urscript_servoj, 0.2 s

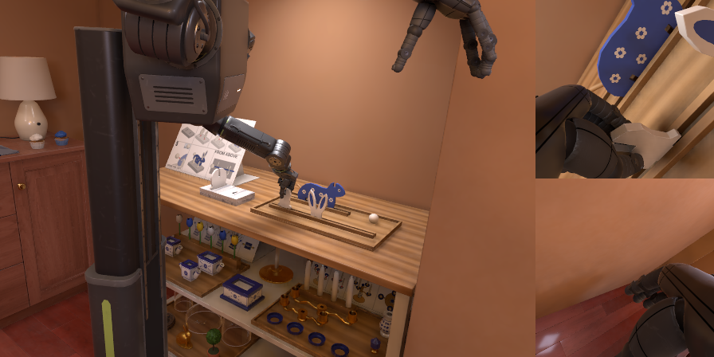R joints -11 129 28 129 -86 54 -117, 441 -229 531, 0 0 -100, 100 0 0, 81, tips 13 -10 103, 18 89 104, 3 90 105, -11 90 102, -24 88 86. L joints -43 38 16 100 0 -60 70, 203 556 63, -21 11 -97, -49 -87 0, 8, tips 12 -28 104, 20 -48 105, 5 -49 105, -8 -34 56, -18 -33 50. Torso joints 909. Base. Camera 287 -788 532, -10 95 -29, 99 12 5
servoj([-0.1939, 2.2522, 0.4821, 2.2601, -1.4968, 0.9382, -2.0419]) # right
rq_move(0) # right
set_thumb([0.013, -0.010, 0.103]) # right
set_index([0.018, 0.089, 0.104]) # right
set_middle([0.003, 0.090, 0.105]) # right
set_ring([-0.011, 0.090, 0.102]) # right
set_little([-0.024, 0.088, 0.086]) # right
servoj([-0.7523, 0.6699, 0.2878, 1.7532, 0.0010, -1.0482, 1.2262]) # left
rq_move(230) # left
set_thumb([0.012, -0.028, 0.104]) # left
set_index([0.020, -0.048, 0.105]) # left
set_middle([0.005, -0.049, 0.105]) # left
set_ring([-0.008, -0.034, 0.056]) # left
set_little([-0.018, -0.033, 0.050]) # left
set_torso([0.909])
set_base([0.000, 0.000, 0.0000])

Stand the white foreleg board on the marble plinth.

rq_move(252) # left
set_thumb([0.012, -0.031, 0.104]) # left
set_index([0.020, -0.045, 0.105]) # left
set_middle([0.005, -0.045, 0.105]) # left
set_ring([-0.008, -0.034, 0.055]) # left
set_little([-0.017, -0.033, 0.050]) # left
